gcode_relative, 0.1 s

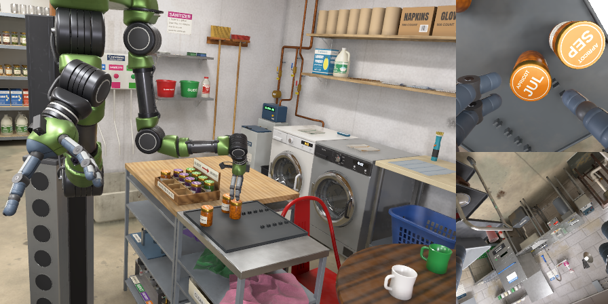R 287 -676 1304, 43 -70 -57, 88 19 43, 126, tips 0 -75 146, 12 74 147, -12 74 147. L 471 332 965, 0 -1 -100, 7 100 -1, 58, tips 0 38 145, 12 -37 146, -12 -37 146. Base. Camera 651 -1230 1549, -14 96 -25, 98 17 8

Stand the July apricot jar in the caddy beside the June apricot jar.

T2 G91 G1 X0.1 Y0.4 Z-4.1 A0.0 B0.0 C0.0 S58.2
